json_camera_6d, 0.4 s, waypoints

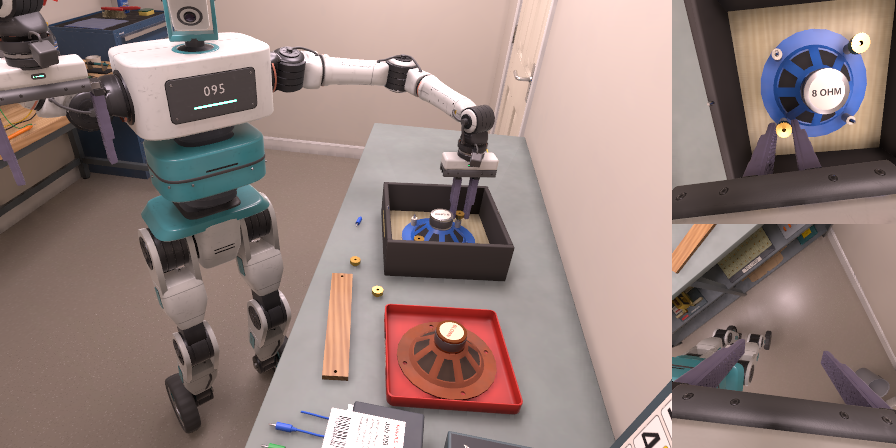R -444 -97 776, -2 83 55, -82 31 -49, 128. L 325 -28 1238, -2 83 55, -100 -1 -1, 25. Base. Camera 717, 2 -83 -55
{"right": {"position": [-0.444, -0.097, 0.776], "rotation": [0.577, 0.461, -0.675, -0.817, 0.308, -0.488], "gripper": 0.128}, "left": {"position": [0.325, -0.028, 1.238], "rotation": [0.003, 0.552, -0.834, -1.000, -0.012, -0.011], "gripper": 0.025}, "base": [0.000, 0.000, 0.000]}

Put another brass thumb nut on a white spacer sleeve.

{"right": {"position": [-0.444, -0.097, 0.776], "rotation": [0.577, 0.461, -0.675, -0.817, 0.308, -0.488], "gripper": 0.128}, "left": {"position": [0.325, -0.026, 1.239], "rotation": [0.003, 0.552, -0.834, -1.000, -0.011, -0.011], "gripper": 0.014}, "base": [0.000, 0.000, 0.000]}
